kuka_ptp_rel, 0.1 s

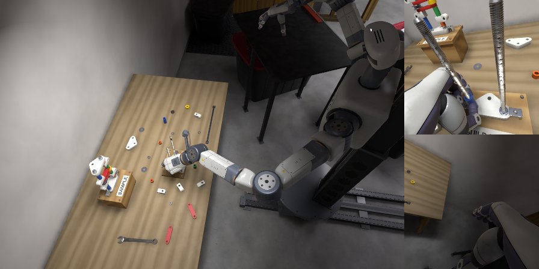R joints 123 39 -80 103 -91 98 -117, 507 -133 415, 0 0 -100, 100 0 0, 96, tips 15 -12 123, 21 106 124, 4 106 125, -13 107 122, -28 104 102. L joints 73 69 -85 77 51 -46 85, 653 550 47, 30 -17 -94, -61 -79 -5, 5, tips 18 -32 107, 18 -59 108, 6 -45 63, -10 -42 56, -22 -41 51. Torso joints 607. Base. Camera 184 936 1157, 33 -45 -83, -85 -53 -4

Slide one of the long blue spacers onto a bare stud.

L: GRIP(3.1)
L: SET_thumb({thumb_x 0.0, thumb_y 1.5, thumb_z 0.5})
L: SET_index({index_x -0.5, index_y -3.0, index_z 1.0})
